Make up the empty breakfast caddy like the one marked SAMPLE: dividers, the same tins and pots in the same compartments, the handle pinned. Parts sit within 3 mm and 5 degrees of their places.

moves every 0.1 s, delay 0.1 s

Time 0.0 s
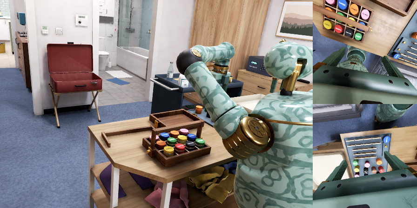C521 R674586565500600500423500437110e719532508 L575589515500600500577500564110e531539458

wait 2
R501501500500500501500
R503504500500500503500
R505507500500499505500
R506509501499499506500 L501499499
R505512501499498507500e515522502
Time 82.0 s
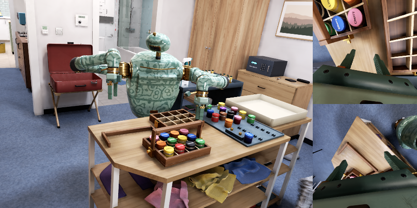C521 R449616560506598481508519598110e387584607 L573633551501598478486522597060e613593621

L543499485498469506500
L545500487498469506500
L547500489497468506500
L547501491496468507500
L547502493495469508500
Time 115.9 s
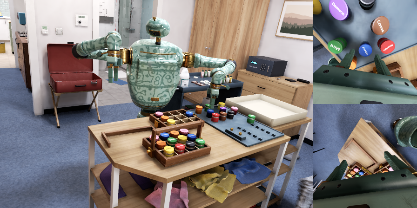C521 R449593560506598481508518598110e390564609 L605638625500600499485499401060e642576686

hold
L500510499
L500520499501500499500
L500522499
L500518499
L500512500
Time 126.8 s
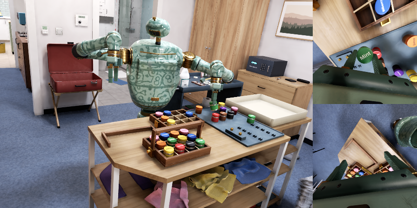C521 R449593560505598481508518598110e390564609 L597622593505599485504515599045e633592659

L464500477497466507500e482496471
L461500482498467507500e482494473
L456501488498467508500e480494474
L452502493499467508500e479494475
L446503500500467508500e478493475
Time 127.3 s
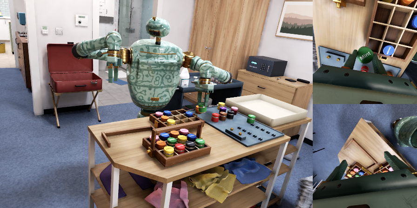C521 R449593560505598481508518598110e390564609 L577622582503598483443516580045e623589643

L441503505500468509500e475493475
L439505507500468510500e473494476
L441508507499468510500e472498478
L451516506496473509500e476510485
L464523504494481508500
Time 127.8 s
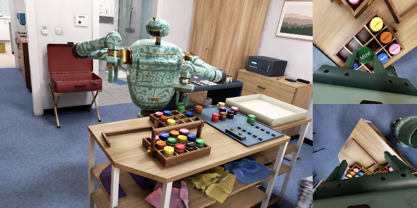C521 R449593560505598481508518598110e390564609 L546626583497598481406504534045e610586629

L481524502493490506500
L494519500494497503500
L500510500496500501500
L500503500
hold
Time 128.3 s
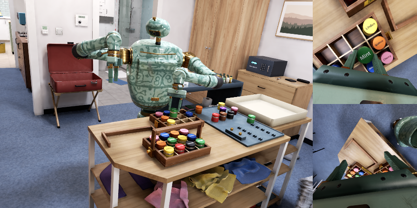C521 R449593560506598481508518598110e390564609 L538635583494595471402500521045e606595629

hold
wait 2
L501509501
L501518502
L501520501
L501517501
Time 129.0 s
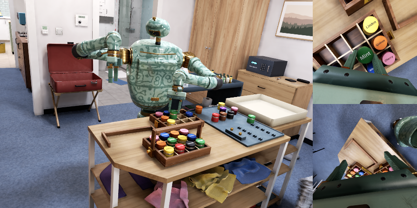C521 R449593560506598481508518598110e390564609 L538639583494596471402500521045e606598630

L501511501
L501506501500500501510
L501502500500500500508
hold
L499499501
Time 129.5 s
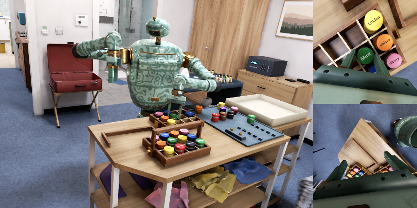C521 R449593560506598481508518598110e390564609 L539645583494595471402500521053e606602631

L500497501
L501489501
L504480501501502500500
L518476506502511499500
L534478511504520498500
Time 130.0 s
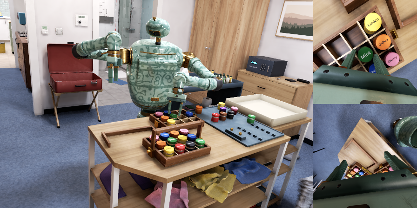C521 R449593560506598481508518598110e390564609 L540641583494596472403500522053e607599631

L548485515505527498500e536494528
L555491517506531497507e536498534
L557496518506532496500e533498535
L557498518505532495500
L558501518504533494500
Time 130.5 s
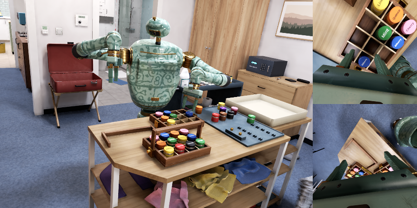C521 R449593560506598481508518598110e390564609 L564633592487598485424500566060e624595646

L559502518504533493500
L559504518504532493500
L558506517503531493500
L552507515502528494500
L544506512501524494500
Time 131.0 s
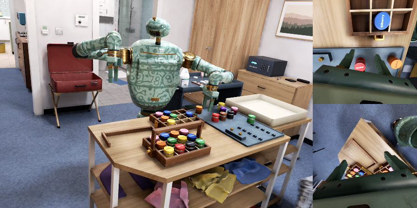C521 R449593560506598481508518598110e390564609 L594635602493600498475500597060e635592664

L532505509500518495500
L520504506500511497500
L510502503501505499500
L504500501500502499500
hold
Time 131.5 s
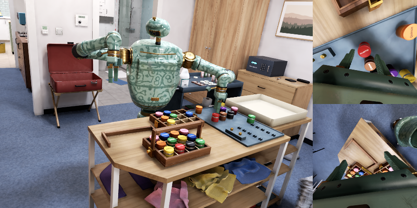C521 R449593560506598481508518598110e390564609 L609637607499600500504500600060e638592672

hold
hold
L500510500
L500519499e497513502
L500521500
